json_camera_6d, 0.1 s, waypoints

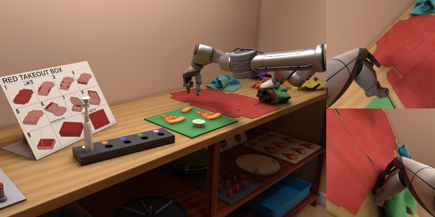R 557 -32 1698, 31 80 52, -70 -19 69, 21, tips 16 25 122, 17 77 123, 7 47 80, -11 44 71. L 156 -87 1661, 5 98 21, 51 16 -85, 46, tips 12 -8 133, 16 -94 134, 7 -47 80, -11 -43 72. Base. Camera 1360, 0 -96 -30
{"right": {"position": [0.557, -0.032, 1.698], "rotation": [-0.647, 0.577, -0.498, -0.698, -0.186, 0.692], "gripper": 0.021, "thumb": [0.016, 0.025, 0.122], "index": [0.017, 0.077, 0.123], "middle": [0.007, 0.047, 0.080], "ring": [-0.011, 0.044, 0.071]}, "left": {"position": [0.156, -0.087, 1.661], "rotation": [0.861, -0.149, 0.487, 0.507, 0.157, -0.848], "gripper": 0.046, "thumb": [0.012, -0.008, 0.133], "index": [0.016, -0.094, 0.134], "middle": [0.007, -0.047, 0.080], "ring": [-0.011, -0.043, 0.072]}, "base": [0.000, 0.000, 0.000]}

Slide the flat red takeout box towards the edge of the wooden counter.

{"right": {"position": [0.562, -0.033, 1.701], "rotation": [-0.649, 0.572, -0.502, -0.698, -0.186, 0.691], "gripper": 0.021, "thumb": [0.015, 0.025, 0.122], "index": [0.017, 0.077, 0.123], "middle": [0.007, 0.047, 0.080], "ring": [-0.011, 0.044, 0.071]}, "left": {"position": [0.156, -0.087, 1.661], "rotation": [0.854, -0.150, 0.498, 0.518, 0.162, -0.840], "gripper": 0.046, "thumb": [0.012, -0.008, 0.133], "index": [0.016, -0.093, 0.135], "middle": [0.007, -0.047, 0.081], "ring": [-0.011, -0.044, 0.071]}, "base": [0.000, 0.000, 0.000]}
